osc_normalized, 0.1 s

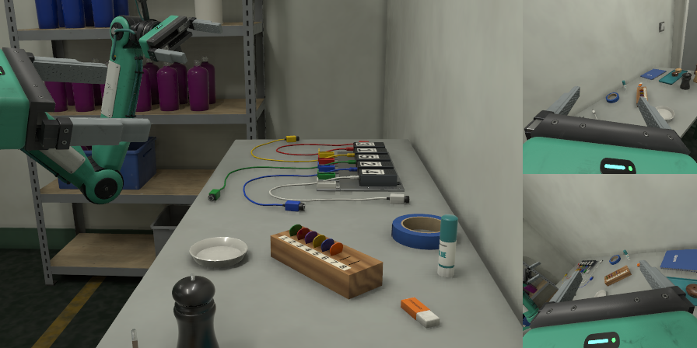R 573 -283 328, 74 66 -15, 58 -73 -35, 110. L 521 363 345, 86 -51 -9, -49 -75 -44, 110. Camera 781 -824 413, -11 95 -28, 99 11 -3

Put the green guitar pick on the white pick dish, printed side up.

[0.039, 0.112, -0.057, -0.047, 0.015, 0.019, -1.00, 0.000, 0.000, 0.000, 0.000, 0.000, 0.000, -1.00]
